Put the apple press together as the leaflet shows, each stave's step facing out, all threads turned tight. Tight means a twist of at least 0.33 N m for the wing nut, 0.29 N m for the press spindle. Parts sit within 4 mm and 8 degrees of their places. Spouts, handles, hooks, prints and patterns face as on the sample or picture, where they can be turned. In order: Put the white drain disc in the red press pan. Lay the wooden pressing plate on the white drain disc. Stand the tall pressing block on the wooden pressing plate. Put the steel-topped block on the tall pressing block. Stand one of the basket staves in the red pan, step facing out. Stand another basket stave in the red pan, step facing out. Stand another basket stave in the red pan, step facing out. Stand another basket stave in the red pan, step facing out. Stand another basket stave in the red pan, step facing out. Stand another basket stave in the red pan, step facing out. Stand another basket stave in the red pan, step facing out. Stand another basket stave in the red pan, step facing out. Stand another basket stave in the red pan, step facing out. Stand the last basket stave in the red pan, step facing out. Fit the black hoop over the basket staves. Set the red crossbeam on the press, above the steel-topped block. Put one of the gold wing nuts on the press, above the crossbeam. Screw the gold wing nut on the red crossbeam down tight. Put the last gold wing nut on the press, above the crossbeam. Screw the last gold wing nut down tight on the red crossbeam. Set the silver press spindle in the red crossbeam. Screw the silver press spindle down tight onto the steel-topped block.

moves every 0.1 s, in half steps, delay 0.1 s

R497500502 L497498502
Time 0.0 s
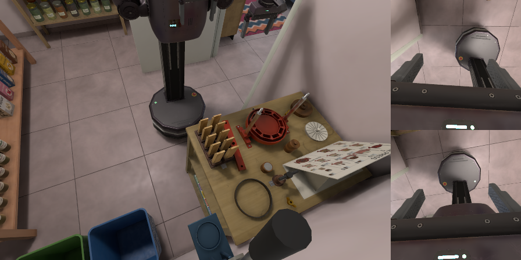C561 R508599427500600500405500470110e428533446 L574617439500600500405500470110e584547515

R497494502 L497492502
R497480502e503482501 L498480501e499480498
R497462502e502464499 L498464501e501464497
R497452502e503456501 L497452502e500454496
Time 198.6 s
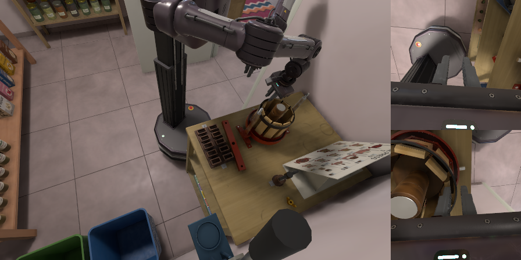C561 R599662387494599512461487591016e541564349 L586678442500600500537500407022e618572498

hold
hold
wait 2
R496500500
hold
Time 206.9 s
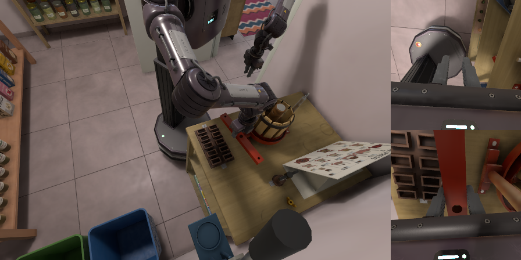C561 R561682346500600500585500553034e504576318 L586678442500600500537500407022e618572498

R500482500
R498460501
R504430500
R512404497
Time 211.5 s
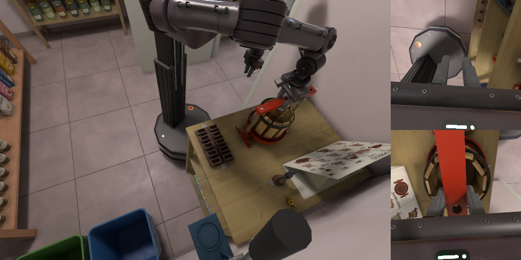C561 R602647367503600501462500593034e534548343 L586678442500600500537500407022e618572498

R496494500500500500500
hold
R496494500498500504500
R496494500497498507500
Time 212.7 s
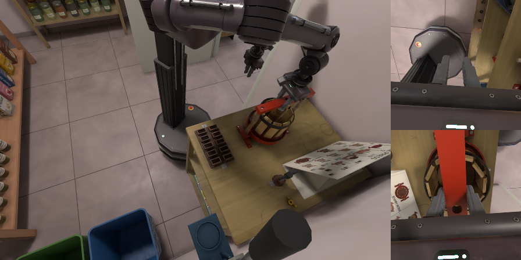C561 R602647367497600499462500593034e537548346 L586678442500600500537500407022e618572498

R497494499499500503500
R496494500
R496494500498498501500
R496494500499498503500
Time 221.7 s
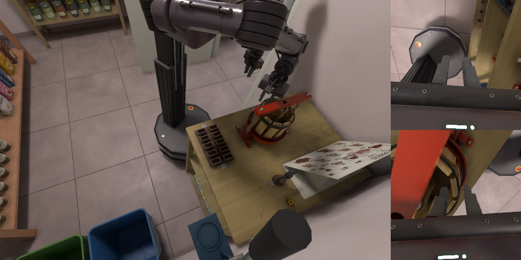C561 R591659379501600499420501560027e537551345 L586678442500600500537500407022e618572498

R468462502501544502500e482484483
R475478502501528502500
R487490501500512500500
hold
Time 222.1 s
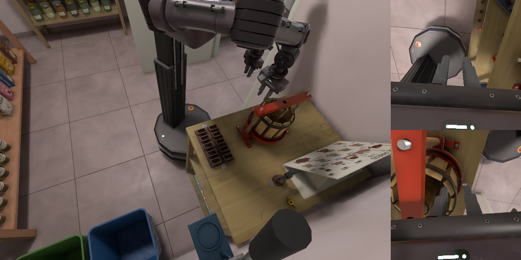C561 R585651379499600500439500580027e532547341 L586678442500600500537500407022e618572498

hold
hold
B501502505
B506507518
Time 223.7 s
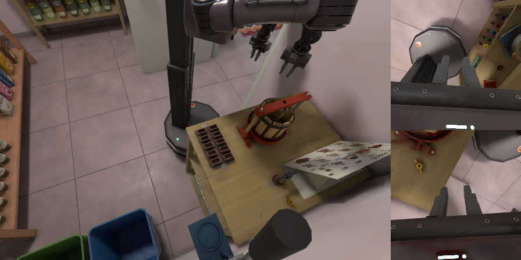C561 R622651418500600500416500555027e583547363 L602678477500600500566500425022e615572540

B522517557
B518514547
B511509531
B504503513
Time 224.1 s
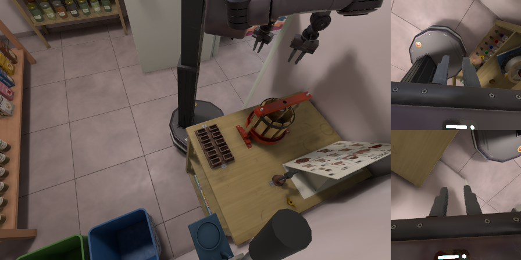C561 R638652442499600499409500540027e608547380 L609679497499600499578500437022e609572559

hold
hold
hold
hold
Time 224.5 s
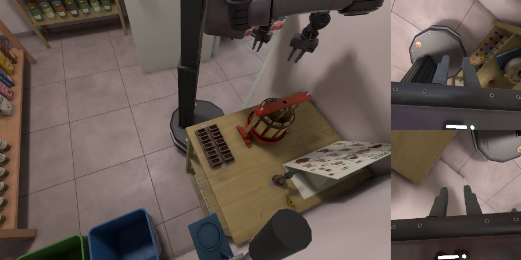C561 R637651441500600500408500540027e611547382 L607678496500600500578500437022e609572561

hold
hold
hold
hold
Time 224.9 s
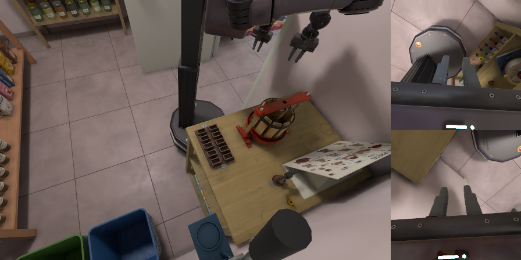C561 R638651442500600499408500539027e611547382 L608678497500600499578500438022e608572561

hold
R501512483498500501518
R503530465495500503500
R507548445495500503500
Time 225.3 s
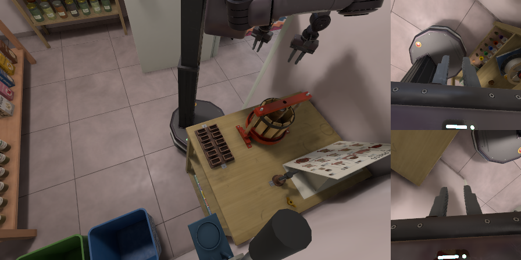C561 R638653440499600498408500540027e611547382 L608678497500600500578500438022e608572561

R513560427496500500500
R516568418496500500500
R518570414497500502500
R519570416497500502500
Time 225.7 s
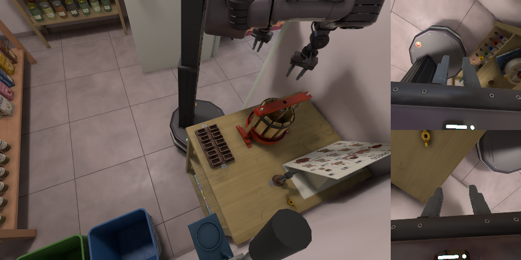C561 R642667424497600494408500540045e611553377 L608678497500600500578500438022e608572561

R518572417496500500500e498554471
R517574420e492576462
R514574419497500499500e490570466
R513572427e488568474
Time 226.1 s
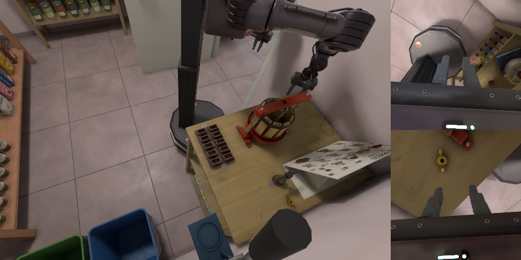C561 R646684406496600492408499540045e610565369 L608678497500600499578500438022e608572561

R510568441
R504556462
R502538484
R499518498e498524504
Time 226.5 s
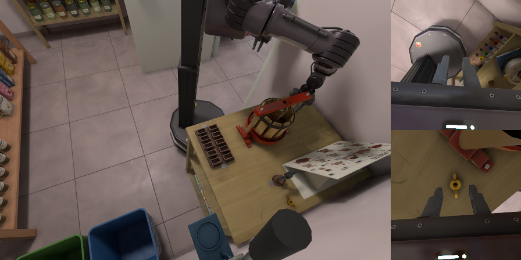C561 R648698395496600492408500539045e608577366 L608678497500600500578500438022e608572561

R498504501
hold
hold
R497518499500502500500
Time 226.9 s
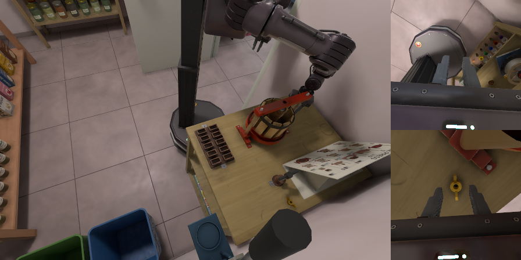C561 R648699395496600492408500539045e608580366 L608678497500600500578500438022e608572561

R497536499501504502500
R497540499
R498534501500500500460
R497520499499500498460
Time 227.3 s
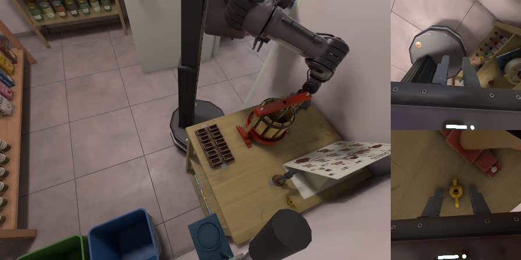C561 R648707395495600492409499541045e608585368 L608678497500600500578500438022e608572561

R497506499501500497460
hold
R497500499500500500500
hold
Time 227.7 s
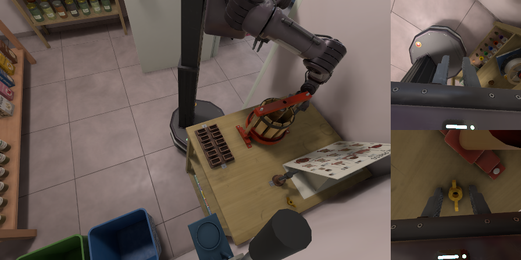C561 R648708395496600492409500541045e608586369 L608678497500600500578500438022e608572561

hold
R497498499500500500470
hold
hold
R499498498
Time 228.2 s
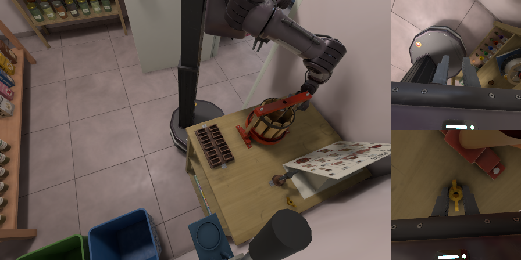C561 R648709395496600492409500541022e608587369 L608678497500600500578500438022e608572561

hold
R497488499500502500500
R497468499500506500500
R499442498500514500500
R499418498500522500500
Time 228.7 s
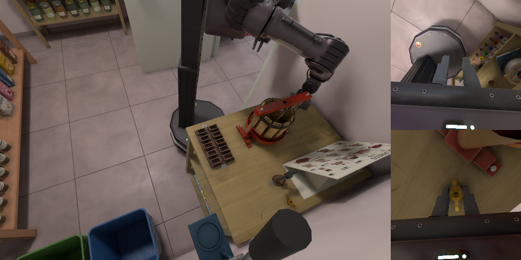C561 R648704395496600492410500544022e608585368 L608678497500600500578500438022e608572561

R497400499500528500500
R496392498500530500500
R496392498500530500500
R497390499501532502500
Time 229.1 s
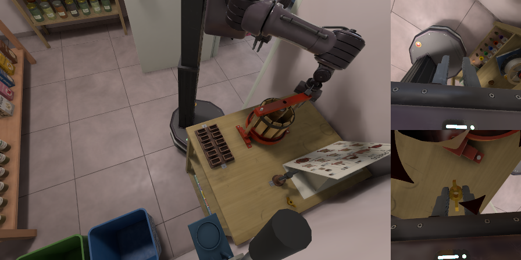C561 R648685395495600493420500560022e606573360 L608678497500600500578500438022e608572561

R497390499501532502500
R496390498498532501500e491434494
R493392493498532501500e489420498
R487392484500532500500e477418491
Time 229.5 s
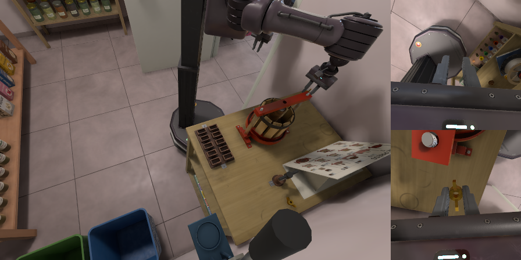C561 R648658395493600494439500579022e602561354 L608678497500600500578500438022e608572561

R476402470500530500500e465424482
R464416456500530500500e454440470
R456444447501524502500e451456465
R452478445501516502500e453476464
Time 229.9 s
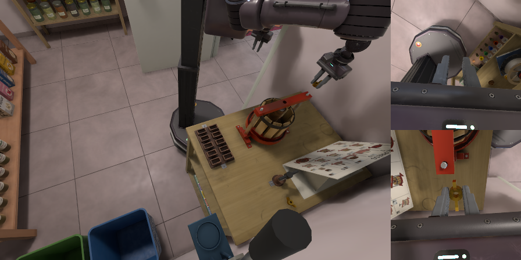C561 R643638388492600496459500591022e594544349 L608678497500600499578500438022e608572561

R461506458
R481524479
R494524494
R497512499
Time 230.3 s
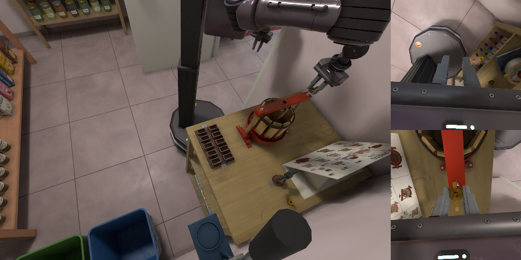C561 R636640380491600497463499593022e586542342 L608678496500600500578500438022e608572561

hold
hold
hold
hold
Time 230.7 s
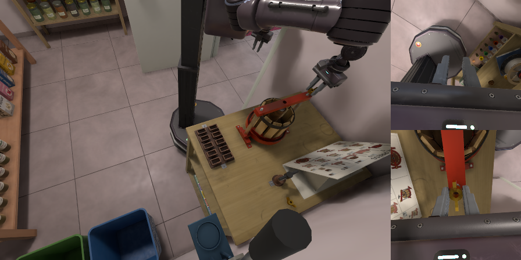C561 R636641380491600497463500593022e586543342 L608678497500600500578500438022e608572561

R498498501
R499498503
hold
hold
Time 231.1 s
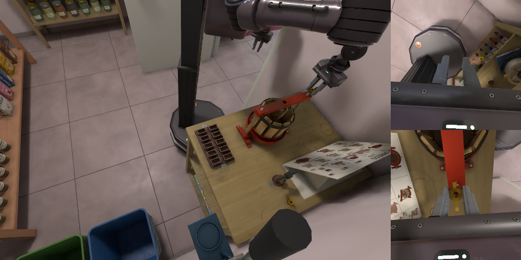C561 R636641380491600497463500593022e586543342 L608678497500600500578500438022e608572561

hold
R496502500
R494506502499502498500
R494508502
R496508500
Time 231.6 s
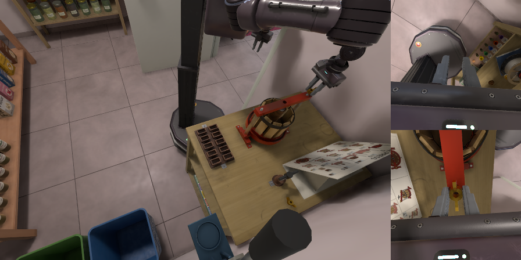C561 R636642381492600496464500593022e587543342 L608678497500600500578500438022e608572561

R497510499
R497510499
R497510499
R496510500
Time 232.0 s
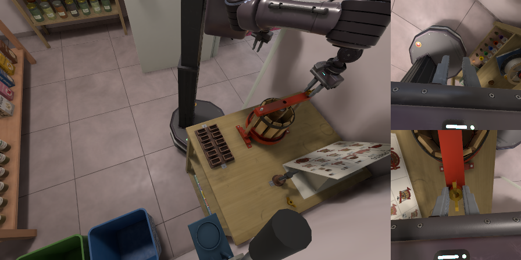C561 R636644380492600496464501593022e587544342 L608678497500600500578500438022e608572561

R497498499
R496498500
hold
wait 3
R496498500501530502500
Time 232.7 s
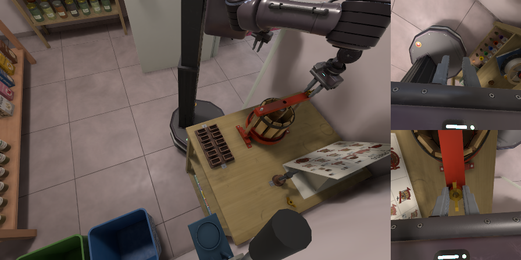C561 R636644380492600496464501593022e587545342 L608678497500600500578500438022e608572561

R494498502503564501500
R494498502502584499500
R494498502501596502500
R494498502501600502500e491518487
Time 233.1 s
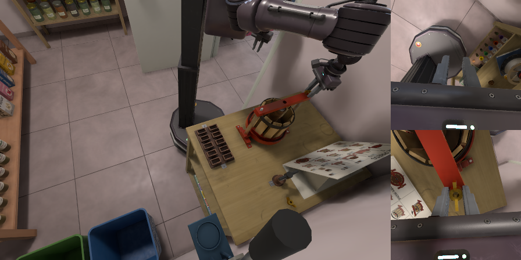C561 R636645381492600500503500600022e586548340 L608678497500600500578500438022e608572561

R496498500500594500526
R496498500500560500500
hold
hold
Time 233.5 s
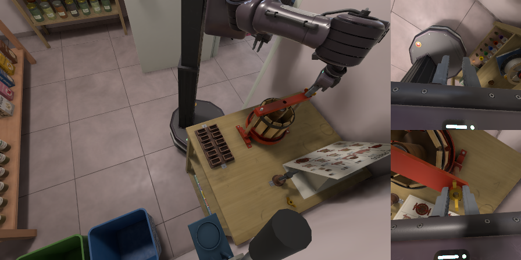C561 R636645381493600505562501579026e583551337 L608678497500600500578500438022e608572562

hold
hold
R498500504
R486500519495490492500
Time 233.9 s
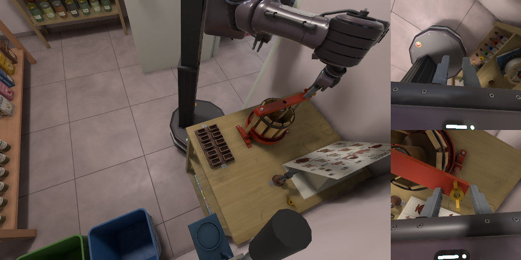C561 R636644381493600505563500578048e583551337 L608678497500600500578500438022e608572561

R477498534490482485500
R482496542492478488500
R495498544498478497500
R507500541500478500500e531488530
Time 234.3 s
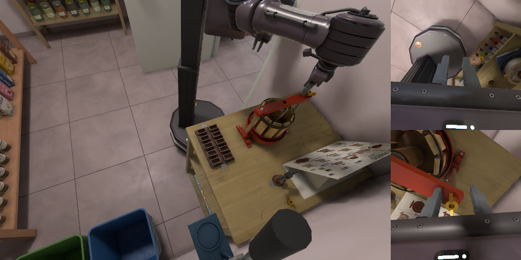C561 R633644387500600500553500585048e584550337 L607678496500600500578500438022e608572561

R517500534500478500500e531490530
R526500521500478500500e526494526
R529500505500478500500
R533498493502478499500
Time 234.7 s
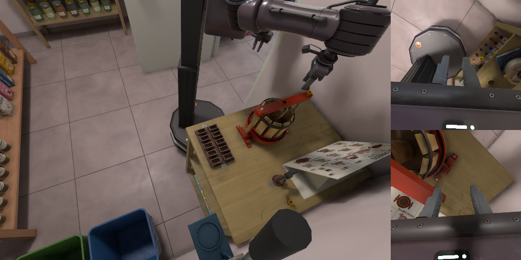C561 R636645394500600500538500592048e590548343 L608678497500600500578500438022e608572561

R532498487502478499500
R524498478500478500500
R511500469500478500500
R497500462500478500500
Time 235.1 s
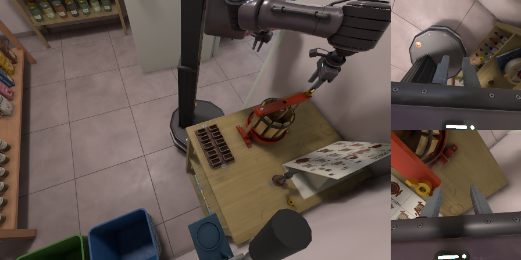C561 R643645391499600500522500597048e592548345 L608678497500600500578500438022e608572562

R486500459500478500500
R471498466499478498500
R460498476499478498500
R452500486500478500500
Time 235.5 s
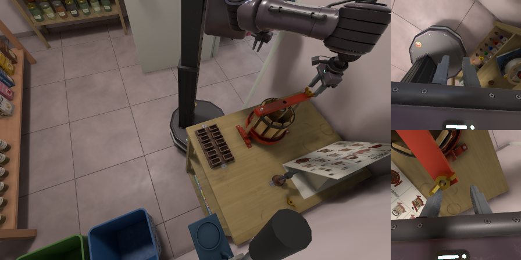C561 R641645384500600500505500600047e587548341 L608678497500600500578500438022e608572562

R449500495500478500500
R449498507500478500500
R457498518500480500500e494494499
R469498530500480500500e508490509
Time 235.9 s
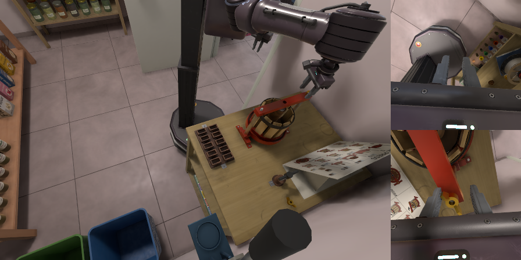C561 R631645383500600500488500599048e580548336 L608678496500600500578500438022e608572562

R482500538500478500500
R495500539501478502500
R507498536501478502500
R520498527500478500500
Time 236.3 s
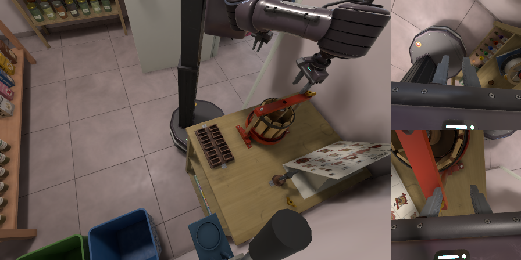C561 R627645389500600500472500596048e583546338 L608678496500600500578500438022e608572561

R530498516500478500500
R533498510500478500500
R532500501500478500500
R528500484500478500500
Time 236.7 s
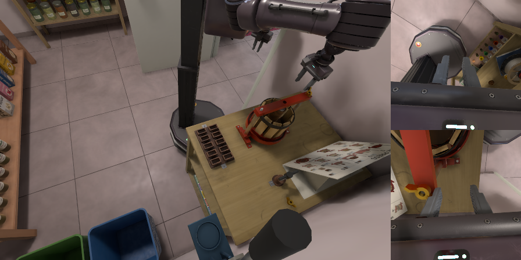C561 R633645394499600500456500590048e588545343 L608678497500600500578500438022e608572561

R521498470501478497500
R510498460501478497500
R499498455500478500500
R483498459500478500500
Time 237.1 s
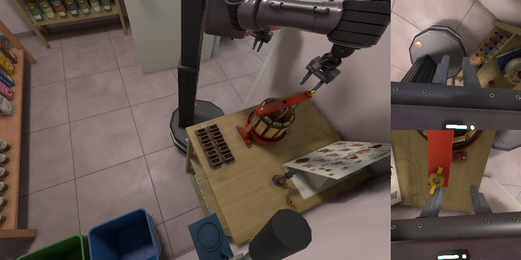C561 R638645389500600500442500581047e588545343 L608678497500600500578500438022e608572561

R469500463500478500500e469514470
R461500466500478500500
R457500471500480500500
R456500488499480498500
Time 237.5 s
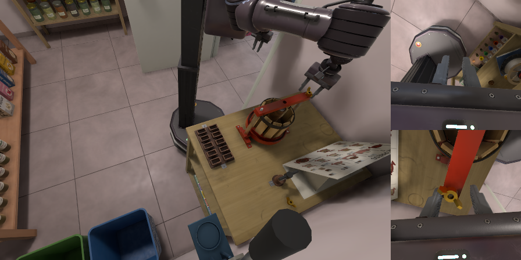C561 R633645381500600501428499570048e580546336 L608678497500600500578500438022e608572561

R458498506499478498500
R463498520498478501500
R469500525499480503500
R480500518500488500500
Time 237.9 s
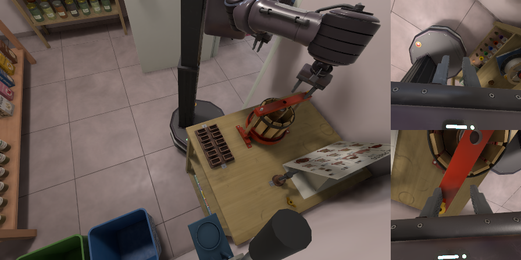C561 R624645380500600500418500557048e575547333 L608678496500600500578500438022e608572561

R492498505500496500500
R497498499
hold
R499500503500498500500
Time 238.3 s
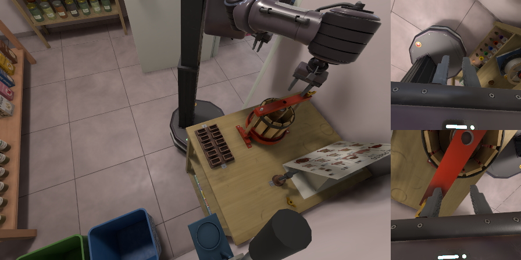C561 R622645382500600500415500553048e575547333 L608678497500600500578500438022e608572561

R504498517500490500500
R507498529500482500500
R513498535502478499500
R517498534502478499500
